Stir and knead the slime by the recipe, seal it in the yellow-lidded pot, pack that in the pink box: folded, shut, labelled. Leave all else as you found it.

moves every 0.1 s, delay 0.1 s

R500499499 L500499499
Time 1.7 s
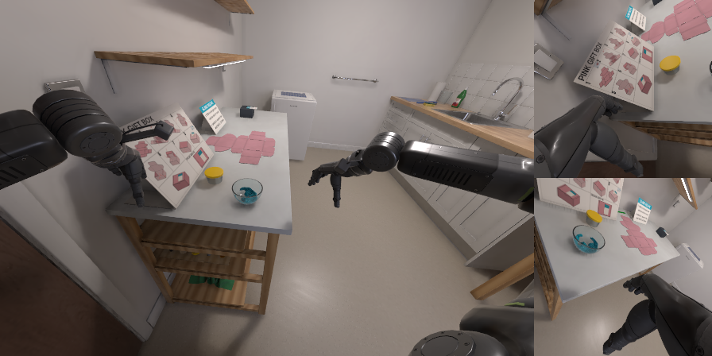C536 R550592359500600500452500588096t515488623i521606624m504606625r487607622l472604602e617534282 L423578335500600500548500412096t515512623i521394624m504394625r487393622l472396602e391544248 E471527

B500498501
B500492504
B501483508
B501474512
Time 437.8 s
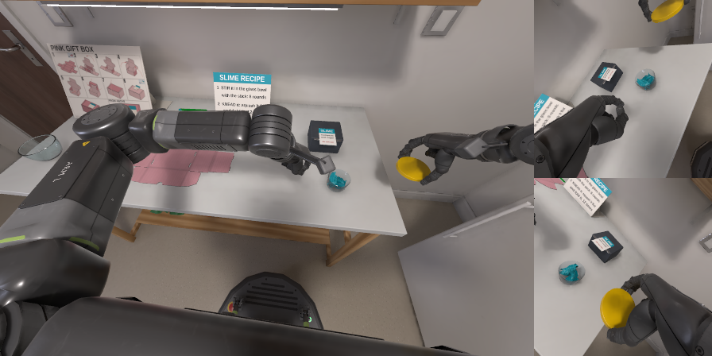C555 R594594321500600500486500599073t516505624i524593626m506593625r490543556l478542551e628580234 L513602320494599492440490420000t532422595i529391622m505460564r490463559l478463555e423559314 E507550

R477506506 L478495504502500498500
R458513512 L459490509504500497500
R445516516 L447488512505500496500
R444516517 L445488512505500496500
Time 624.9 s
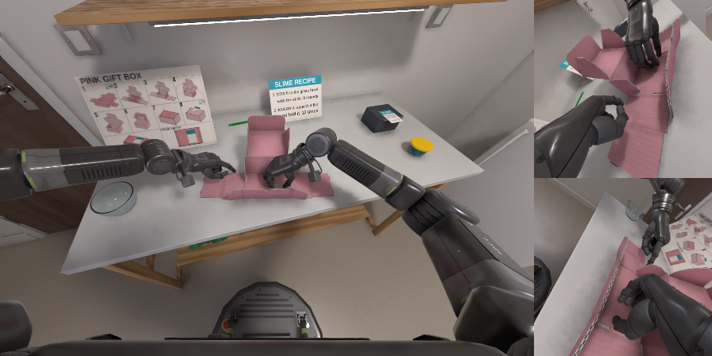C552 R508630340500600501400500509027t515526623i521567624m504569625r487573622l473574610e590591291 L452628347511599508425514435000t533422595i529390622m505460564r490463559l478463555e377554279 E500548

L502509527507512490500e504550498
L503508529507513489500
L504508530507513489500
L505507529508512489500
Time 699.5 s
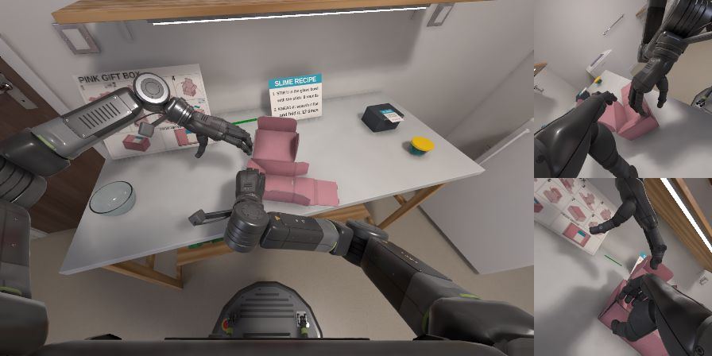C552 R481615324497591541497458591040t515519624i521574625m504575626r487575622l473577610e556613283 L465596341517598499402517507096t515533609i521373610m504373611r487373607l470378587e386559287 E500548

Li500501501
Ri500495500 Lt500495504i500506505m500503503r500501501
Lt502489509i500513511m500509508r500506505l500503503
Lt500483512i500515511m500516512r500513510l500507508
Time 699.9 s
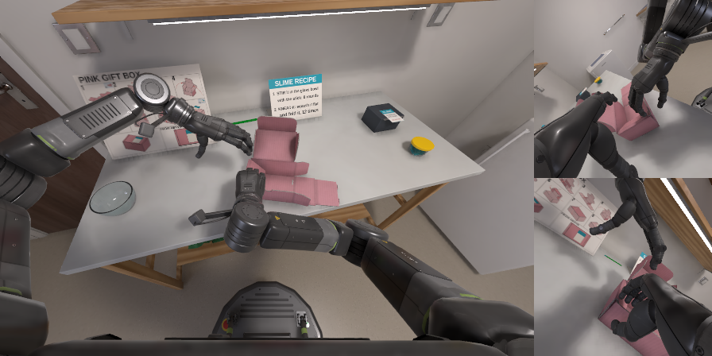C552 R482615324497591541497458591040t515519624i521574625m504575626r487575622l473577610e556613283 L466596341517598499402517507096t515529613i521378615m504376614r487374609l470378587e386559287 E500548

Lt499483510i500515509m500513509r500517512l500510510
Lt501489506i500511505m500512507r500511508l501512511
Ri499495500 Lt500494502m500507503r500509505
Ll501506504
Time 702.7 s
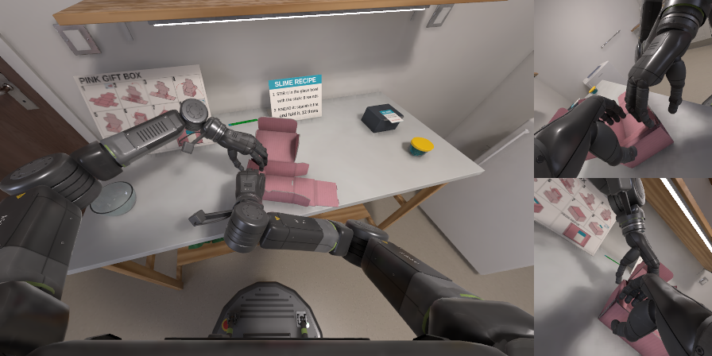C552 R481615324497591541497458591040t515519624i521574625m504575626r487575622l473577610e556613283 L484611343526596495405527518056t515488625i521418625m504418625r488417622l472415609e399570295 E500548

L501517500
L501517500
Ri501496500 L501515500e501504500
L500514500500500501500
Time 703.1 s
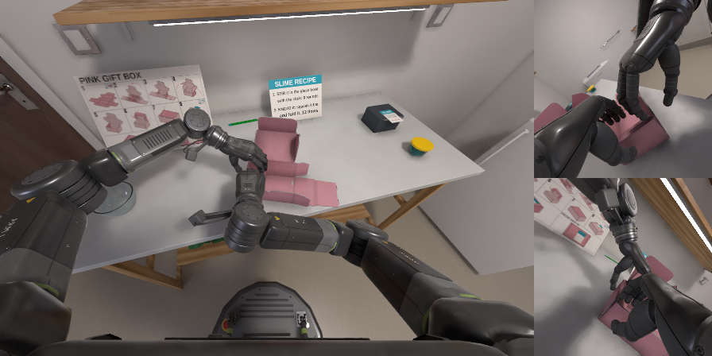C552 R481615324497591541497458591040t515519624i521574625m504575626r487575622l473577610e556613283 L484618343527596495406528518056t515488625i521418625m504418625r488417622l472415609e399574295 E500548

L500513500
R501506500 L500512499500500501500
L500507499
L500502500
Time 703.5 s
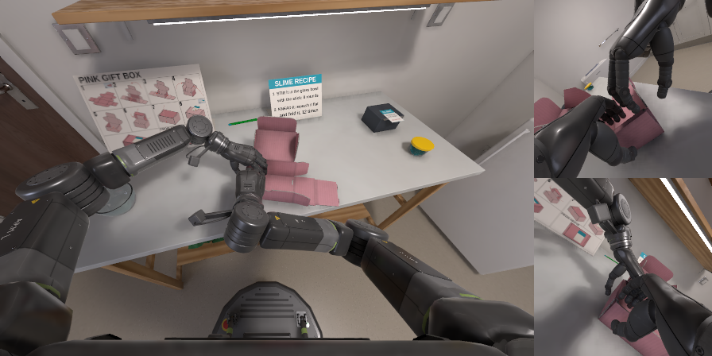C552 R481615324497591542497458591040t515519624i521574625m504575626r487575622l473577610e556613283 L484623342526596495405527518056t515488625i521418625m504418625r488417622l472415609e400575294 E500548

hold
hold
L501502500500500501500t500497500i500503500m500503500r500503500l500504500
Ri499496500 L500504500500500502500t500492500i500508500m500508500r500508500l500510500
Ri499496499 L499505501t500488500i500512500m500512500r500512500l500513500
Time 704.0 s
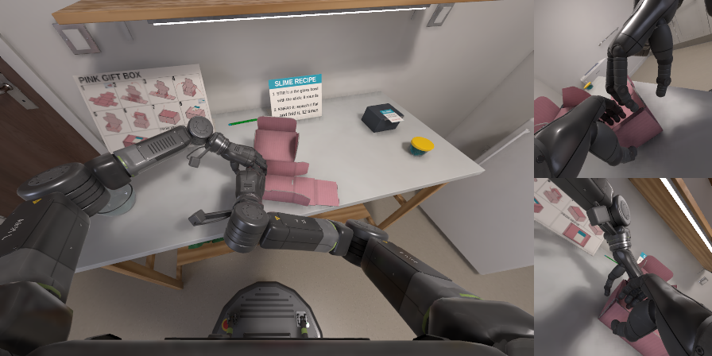C552 R481615324497591542497458591040t515519624i521574626m504575626r487575622l473577610e556613283 L484624342525597495405525518050t515486625i521421625m504421625r488420622l472419609e400575295 E500548

L499504501501500502500t500489500i500512500m500512500r500512500l500511500
L499503500501500504500t500499500i500501500m501500500r500506500l500504500
L499501500501500507500t500494498i500502499m500499499
L500501500501500507500t501484496i500506498m500500499
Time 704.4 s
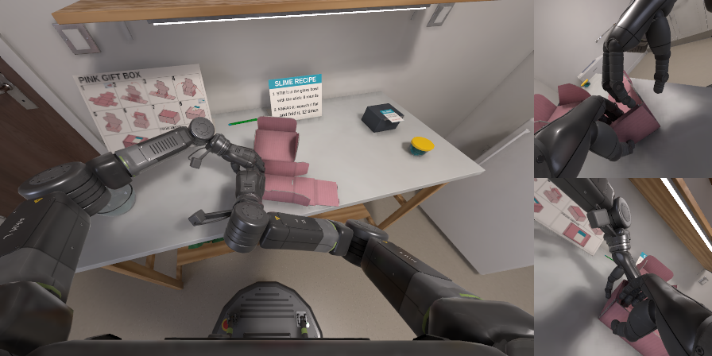C552 R481615324497591541497459591040t515519624i520574625m504575626r487575622l473577610e556613283 L483625343519598496404520518035t515478624i521428625m504427625r488430622l472429609e401574295 E500548

Ri501496500 L500501500501500507500t502471491i500517496m500510498r500505500l500505500
L500501499502500506500m500510498
Ri501496501 L502499499501500505500i500512497m500508498r500505500l500505500
Lt502483494i499512497m500505499r500504500l500504500
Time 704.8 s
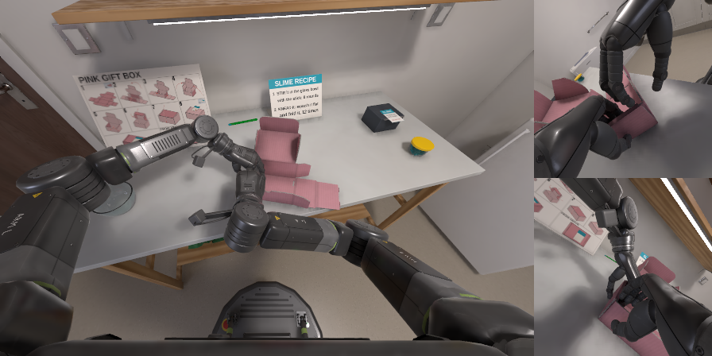C552 R482615324497591541497459591040t515519624i521574625m504575626r487575622l473577610e556613283 L482626343511599498402511518017t515467622i521435624m504434624r488434622l472433609e401572296 E500548

L501500499500500502500t502486496i499510498r500503499
Lt502490497i500507499m500502500
Lt501494498i500504499m500501500
Lt501497500i500502500m500500501r500501500
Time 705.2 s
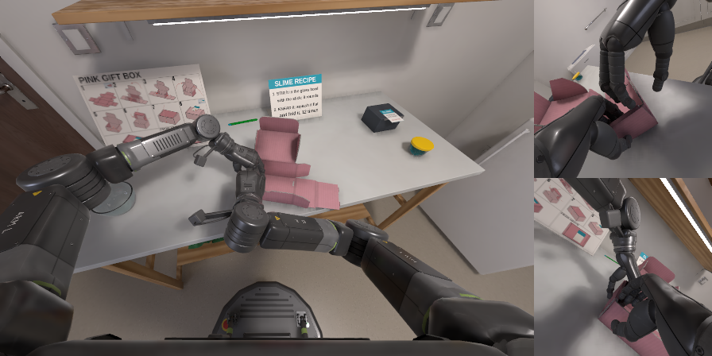C552 R481615324497591542497458591040t515519624i521574626m504575626r487575622l473577610e556613283 L482626343510600498402510518018t515468623i521436625m504435624r487436621l472436609e402571297 E500548

Lt501499500i500501500m500499501r500499500
Lt501497500
R501507500i500496499 L501501500500500502500t502487496i500507498m500503499r500501500
R501508500 L502501499501500503500t503477491i500512496m500507497r500504499
L501501499501500504500t503475490i500514495
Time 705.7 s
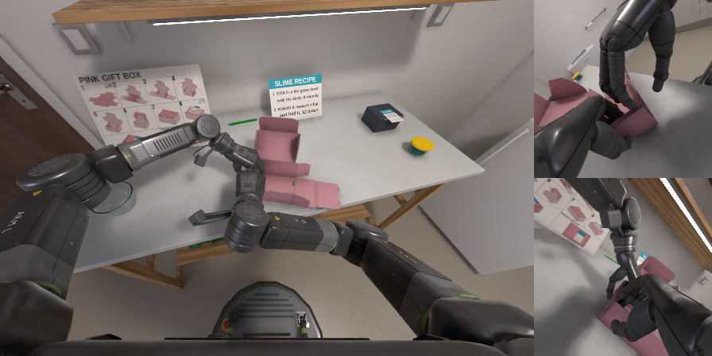C552 R482615324497591542497458591040t515519624i521574625m504575626r487575622l473577610e556613283 L482626343508600498402508518018t515468623i521436625m504435625r487435622l472436609e402571297 E500548

L500501499501500504500t503474489i499515495m501508497r501504499l500502500
Ri501496500 L500501499501500504500l500503500
L500501500500500504500
L499502500500500504500t504475490m500508498
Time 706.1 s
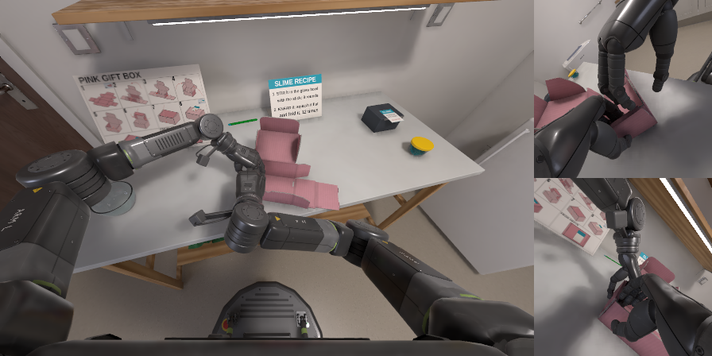C552 R482615324497591542498458591040t515519624i521574625m504575626r487575622l473577610e556613283 L482626343503600500402503518016t515467623i520436624m504436624r488436621l472438609e403569298 E500548

L499502500501500504500
L498502500501500504500
L498502500500500504500e502494502
Le501495501
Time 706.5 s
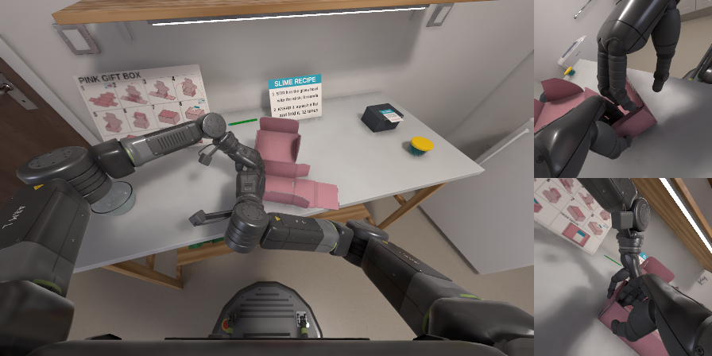C552 R481615324497591542498458591040t515519624i521575625m504575626r487575622l473577610e556613283 L482626343499600501402498519016t515467623i520436624m504436625r488437621l472439609e404568299 E500548

hold
hold
hold
hold
Ri500495500
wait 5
R500503500t500505500i500494500m500494500r500495500l500497500 L498501500
R500500500i500495500l500491500 L498500500
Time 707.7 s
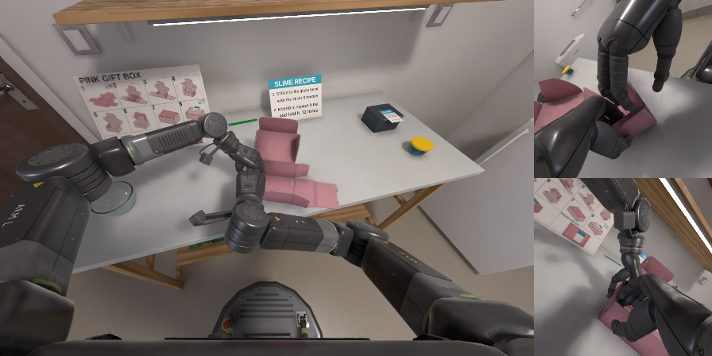C552 R481615324497591542497458591040t515520624i521575625m504574626r487575622l473577610e556613283 L482626343497600501402497519016t515468623i520437624m504436625r488437621l472439609e404567299 E500548

R500496500i500494500r500495500
R500494499t500504500i500494500m500495500r500495500l500497500 Lt504474489i500515496m500507498r500502499l500502500
R500493500502500500500t500504500i500494500l500498500 L501499499
R500492500506501500500t500499500i500499500m500499500 Lt502481492i500514496m500507498r500502500l500502500
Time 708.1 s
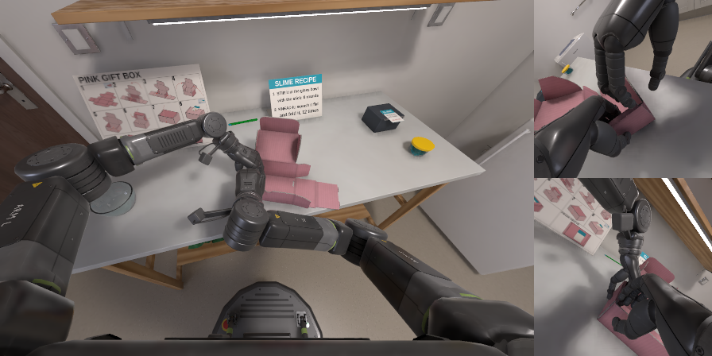C553 R482613323498592540497460592028t515525624i521569626m504567626r487568622l473569610e555613283 L482626343497600500402497519004t516460621i520441624m504440624r488439620l472440609e404567299 E500548

R500493501508502500500t501507499i500495499m500497499 Lt502480491r500501500l500502500
R500494501508502500500t500501500i500498500m500499500 Li500515495m501508498
R500496500505501500500t501505499i500496499m500498499 Lt502478490r500501500l500502500
R500499499t500499500i500500501m500501500
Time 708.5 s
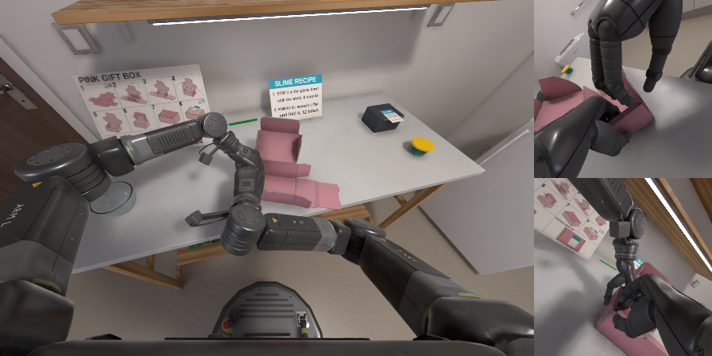C553 R481611324499587550499450587021t515529624i521565625m504565625r488566622l473568610e555612284 L482626343497600500402497519004t516461622i521442625m504442624r488440620l472442609e404567299 E500548

R501502499i500501500 Lt502477490i499515495m500508497l500502500
R501505500i500501501
R501504500i500500499
hold
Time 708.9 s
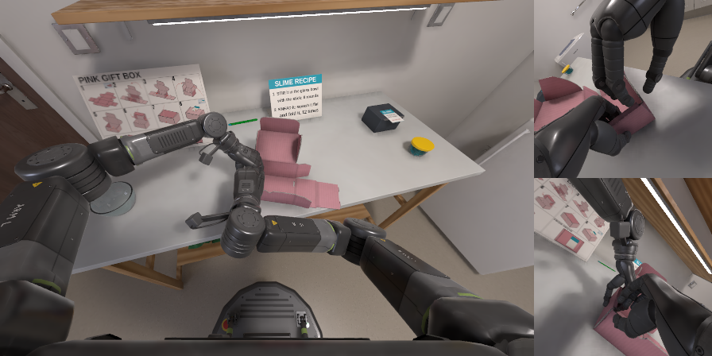C553 R481612325499587550499450587022t515529624i521566626m504565625r488566622l473568610e555613283 L482626343497600500402497519004t516461623i521442625m504442625r488441621l472443609e404567299 E500548

Li499515494m500508496r500502500l501502500
hold
R501499499
hold
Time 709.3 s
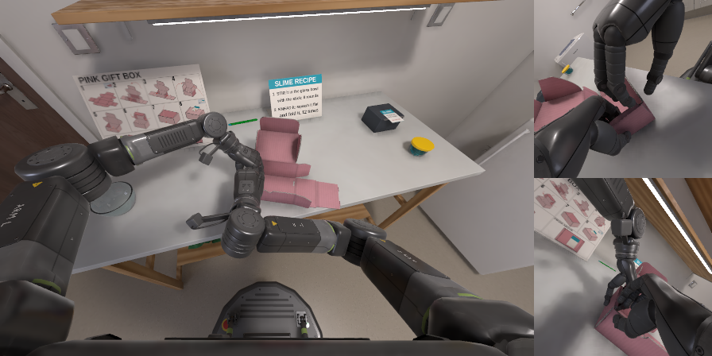C553 R481612325499587550499450587022t515529624i521565625m504565625r488566622l473568610e555613283 L482626343497600500402497519004t516461623i520442625m504442624r488442621l472444610e404567299 E500548

hold
R502500499
hold
R501499499
hold
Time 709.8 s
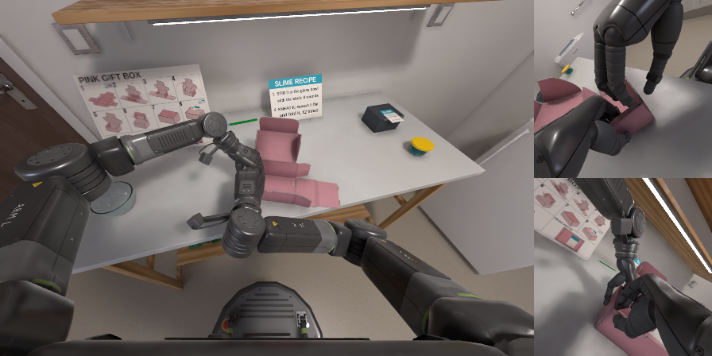C552 R481612325499587550499450587022t515529624i521565625m504565625r488566622l473568610e556613283 L482626343497600500402497519004t516461623i520443625m504442624r488442621l472444610e404567299 E500548

hold
R503500500
R505501500501499500500
R505501501 Lt501477490m501508496r500502500
R503500503500499500500
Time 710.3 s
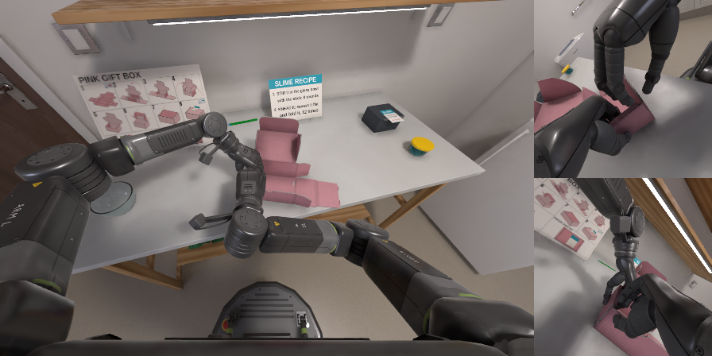C552 R483613325499586551498449586022t515529624i521565625m504566625r488566622l473568610e557613283 L482626343497600500402497519004t516461623i520443625m504443624r488442621l472444610e404567299 E500548

R501499504e503497503
R501499504e503497504
R501500503
R502500503
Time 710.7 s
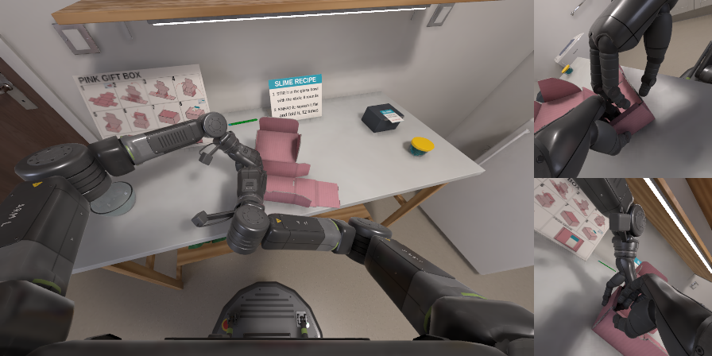C553 R483613327499586550498450586022t515528624i521565625m504566625r488566622l473568610e558612284 L482626343497600500402497519004t516461623i520443625m504443624r488443621l472444609e404567299 E500548

R501500501t500500501i500500501
R501501500
R500502499
R501502500t499500500
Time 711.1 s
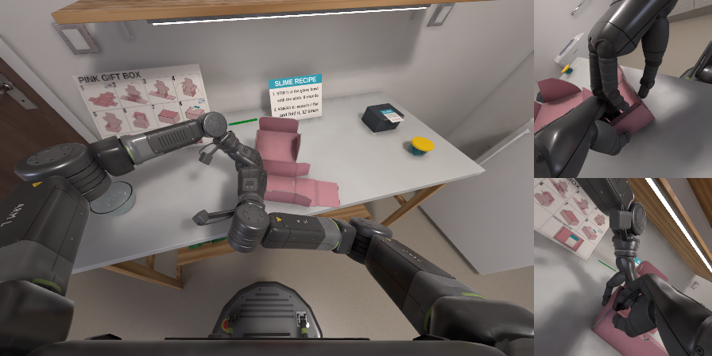C553 R483614327499586550498450586023t515528625i521565626m504566625r488566622l473568610e559612283 L482626343497600500402497519004t516461623i520443625m504443624r488443621l472444609e404567299 E500548

hold
R501500499
hold
Rt500501499
Ri500500499 Lt500482493i500511496m500507497r500502499
R501501500 Lt500494498i500504499m500502499r500501500
R500502500t500501500 Lt500501500i500499500m500499500r500499500l500499500
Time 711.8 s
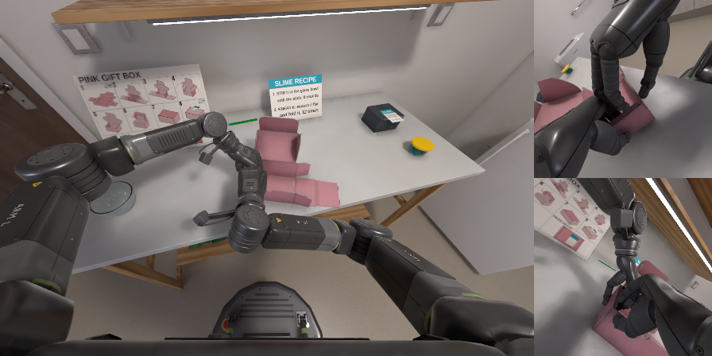C553 R483614327499586550498450586023t515528624i521566625m504566625r488566622l473568610e559612283 L482626343497600500402497519004t516462623i521443625m504443624r488443621l472444609e404567299 E500548

R500503500r500498500l500498499 Lt500501500m500498500r500498500l500498500
R500503501500499500500t500505499i500497500m500499500r500495500l500495499 Lt500501500i500498500m500498500r500497500l500497500
R500504501499499500500t501506499 Lt500502500i500498500m500498500r500497500l500497500
R501505501 Lt500502500i500497500m500498500r500497500l500497500
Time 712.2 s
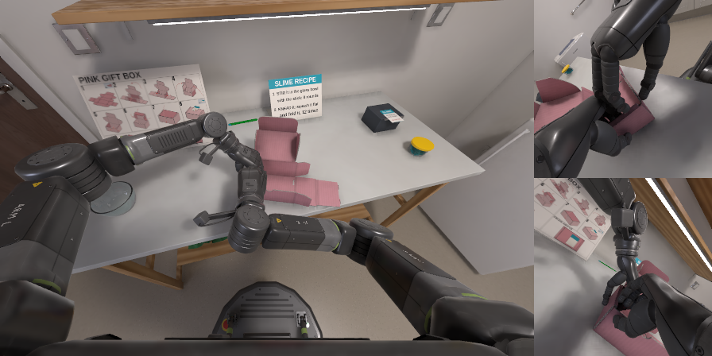C552 R483614328498586551497449586021t515529624i521566625m504565625r487562622l473564609e559613283 L482626343497600500402497518009t516464623i520440625m504440625r488440621l472442609e404567299 E500548

R501505501499500500500 Lt500502500
Lr500498500l500498500
Lt500502500m500499500l500494500
Rt500501500 Lt500503501i500499500m500498501r500498500
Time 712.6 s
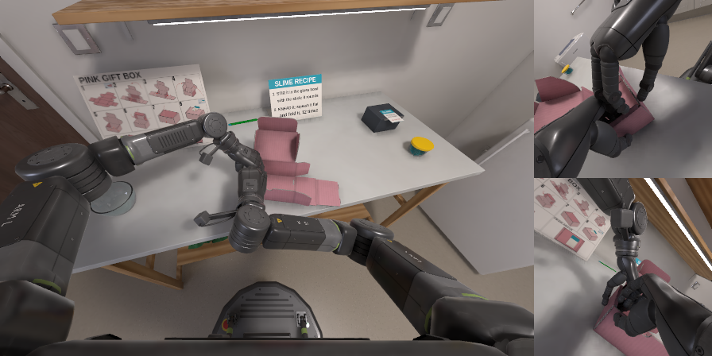C552 R482614328497586551497449586019t516532624i521566625m504565625r488561622l473563609e559613283 L482626343497600500402497519013t516466623i520438625m504439625r488438621l472438609e404567299 E500548

Rt500499500i500498500
Rt500498500i500499500m500501500 Lt499502501
hold
Rt500498500
R501501501r500505500l500505500 Lt500497500i501503500m500503500r500502500l500504500
R503484501 Lt500494500i501505500m500505500r500504500l500506500
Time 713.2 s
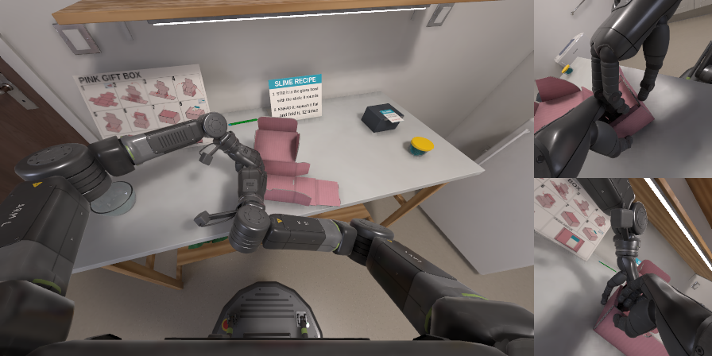C552 R483614328497586551497449586022t515529624i521566625m504565625r488561622l473563609e559613283 L482626343497600500402497518017t515469625i520437625m504437625r488436621l472434609e404567299 E500548

R508465500498499500500e498486514 L500499500m500506500l501506500
R524460498495493499500 L500499500t500495500i500505500m500506500r500504500l501506500
R541470495491487498500 Lt500499500i500505500m500506500r500504500l500506500
R553479494489483497500 Lt501495498i499502499m500502499r500507500
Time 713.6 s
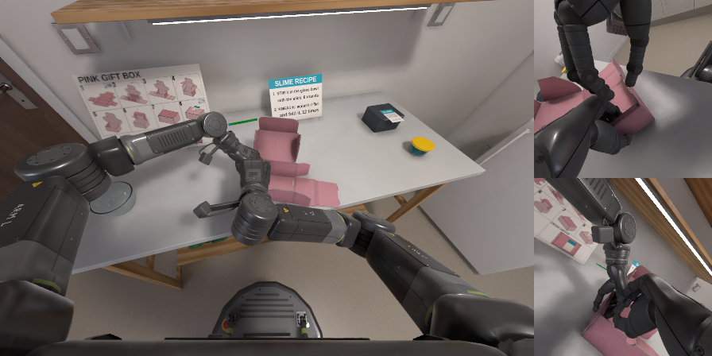C553 R487604328496588548494452588022t515529624i521565625m504566625r488566622l473568609e562608286 L482626343497600500402497518008t515465625i521441626m504442626r488440621l473441610e405567299 E500548

R556483493488482497500e567483490 Lt501486495i499505498m500502498
R556487494488482497500e570478484 Lt502478491i499508496m500503497
R556491495488482497500 Lt502478491i500510496m500505497
R556499498490484497500 Lt502479492r500503499l500501500
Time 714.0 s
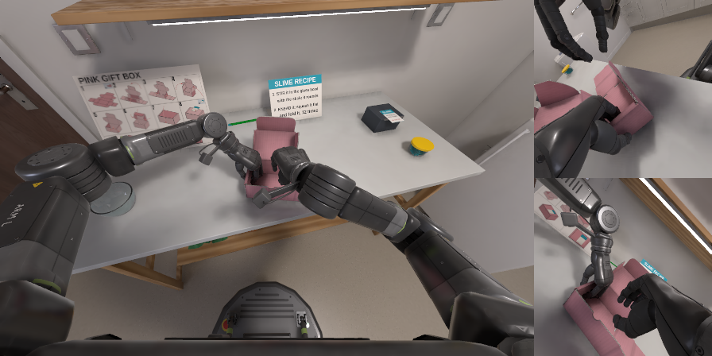C552 R511597325490595529467470589022t515529624i521565625m504566625r488566622l473568609e595599280 L481627343497600500402497519004t515462624i521442625m504444625r488446622l472445610e404567299 E500548

R554507501492487497500 Lt501480493i499511496
R554513504492488496500
R553516506492488496500
R554517507493488496500 L500499498
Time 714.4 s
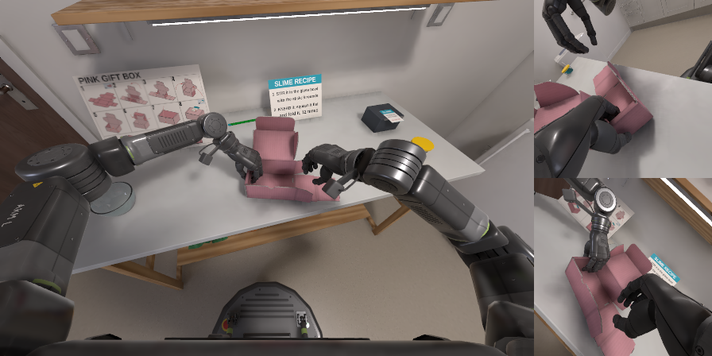C552 R534601325491598515448483584022t515529624i521565625m504566625r488566622l473568609e616589263 L481626343497600500402497519004t515462624i520442625m503444625r487446622l472446610e404567299 E500548

R550516506494489496500 L501499497500501500500
R532509503496493498500 L502499495500502500500
R511503500 L504499493500503500500
L504499492500503500500t500481492i500513495m501505498r501503499
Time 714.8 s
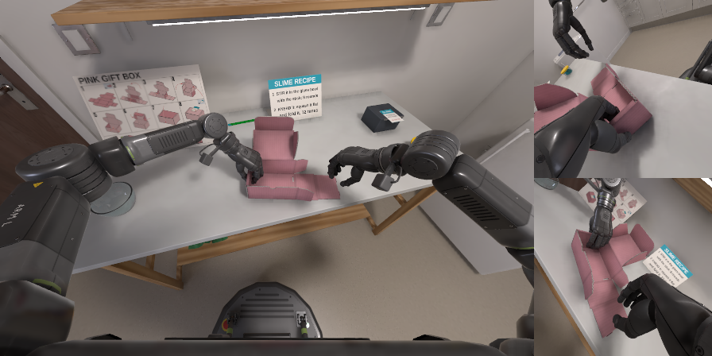C552 R551606327493600507437490577022t515529624i521565625m504566625r488566622l473568609e624583254 L482626342496600500402497520004t516462624i520442626m503444625r487447621l472446610e404567299 E500548

L504499492500503500500
L503499494500503500500
L502499495
hold
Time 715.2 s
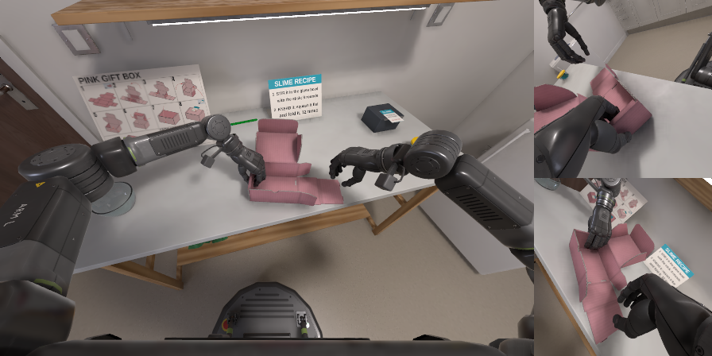C552 R551606327493600507437491577022t515529624i521565625m504566625r488566622l473568609e624583254 L484626339496600500403496524004t516462624i521442626m504444625r488447621l472446610e404567299 E500548

hold
hold
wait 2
R497499499 L498498499
L497498499
